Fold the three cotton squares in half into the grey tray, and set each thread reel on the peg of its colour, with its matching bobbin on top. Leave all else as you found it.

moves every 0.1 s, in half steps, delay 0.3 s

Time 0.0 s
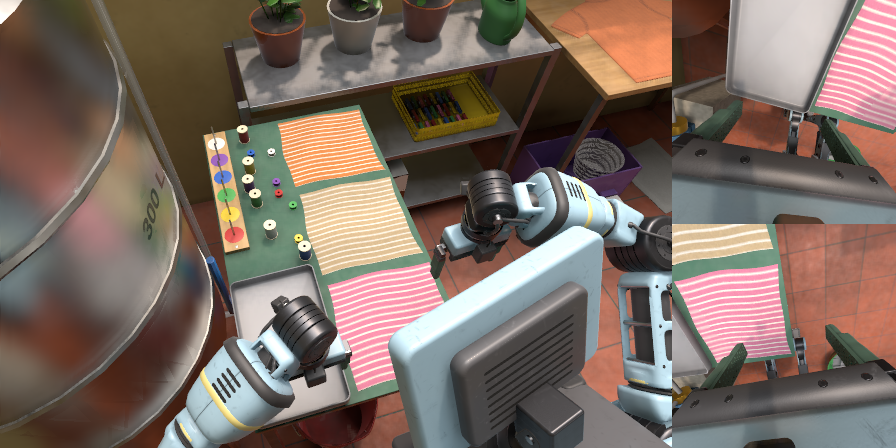C556 R570705362499600500594500533110e642676356 L495714311500600500594500533110e445687260

hold
R500500500500504500500 L504500502500504500500
R501500497500510500495 L506498505500510500495
R502500496500516500500 L511498509500516500500
R502502496500520500494 L515498511500520500495
R502502496500524500500 L519496514500524500500
R504502495500528500495 L521496517500528500495
R505502494500532500500 L524496517500532500500
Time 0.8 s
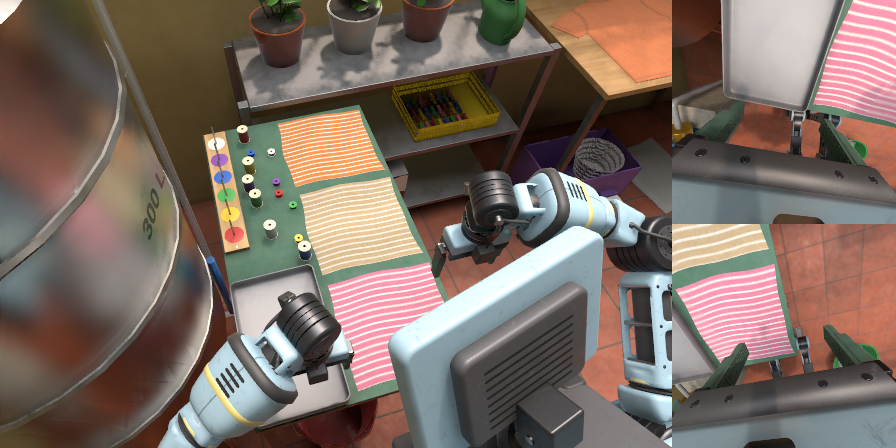C556 R571705361499600500597501522100e643675355 L497713312500600500597500522100e446686263

R504502495500534500495 L525496519500534500495
R503500493500534500500 L525494519500534500500
R504500492500534500495e509486492 L525494519500534500495e516490528
R505502494500534500500 L525496519500534500500
R504502495500534500495 L525496519500534500495
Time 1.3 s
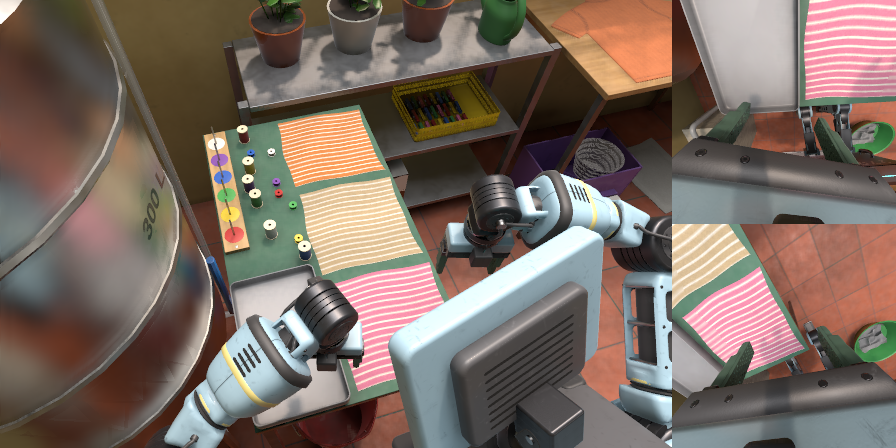C556 R571705360500600500600500492090e644674355 L503712317500600500600500493090e450685271

R503502493500534500500 L526496521500534500500
R503502493500534500495 L525496519500534500495
R504500492500534500500 L525494519500534500500
R504500492500532500495e504504502 L525496519500534500495
R503502493500532500500e503508505 L525496519502534499500
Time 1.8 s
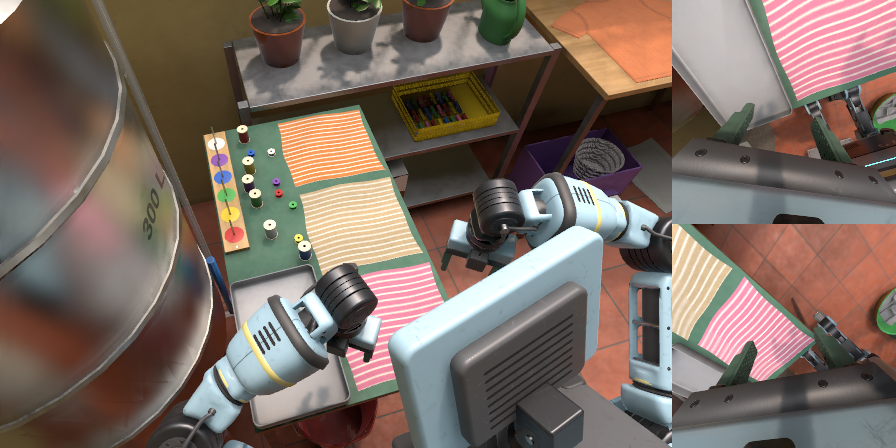C556 R573706358500600500592500460075e646671353 L510711323500600500592500461075e454684280

R504502495500534500495 L525496519502532499495
R504502495500534500500 L525496519500532500500
R504502495500534500495 L525496519500534500495e523496526
R503502493500534500500e504502499 L526494521500534500500e521494524
R504500492500534500495 L525494519500534500495
